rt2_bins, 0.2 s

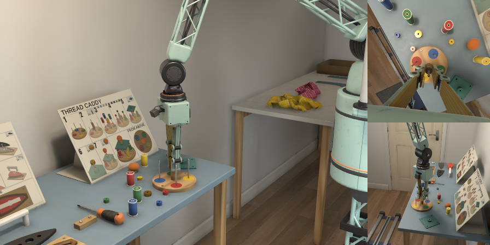R 551 530 81, 0 0 -100, 85 -53 0, 23. Base. Camera -423 1753 713, 58 -76 -29, -80 -60 -1

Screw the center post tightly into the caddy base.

0 128 128 128 128 128 129 199 128 128 128
